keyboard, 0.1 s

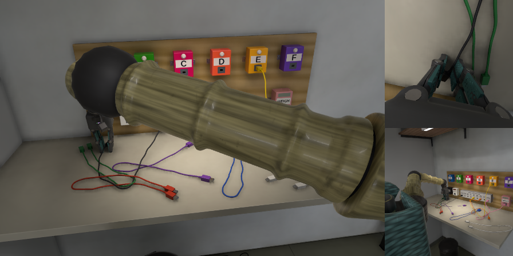R -333 506 897, -2 99 14, -99 0 -12, 20. Base. Camera 527, -1 44 90, 100 3 0

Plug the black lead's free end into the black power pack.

> a1 w2 e3 z9
